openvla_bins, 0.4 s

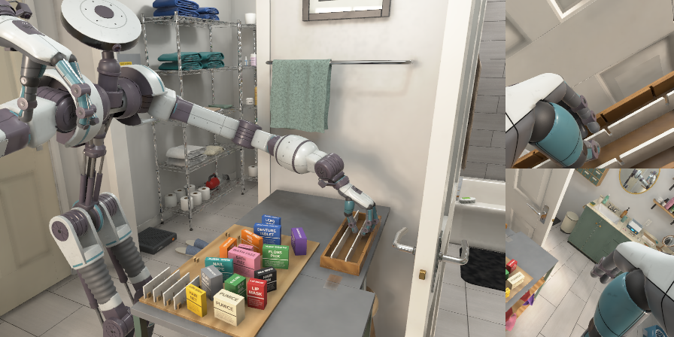R -352 -96 666, 1 95 30, 95 8 -31, 119, tips 21 -14 152, 30 130 154, 6 130 155. L 389 220 1355, 6 97 22, -89 -5 46, 12, tips 21 -43 153, 33 -73 154, 10 -78 155. Base. Camera 1490, -1 -96 -29

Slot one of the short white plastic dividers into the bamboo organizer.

128 128 128 128 128 128 255 128 128 128 128 128 128 128 128 128 89 96 102 128 128 127 31 128 130 128 128 126 128 128 129 128 128 128 128
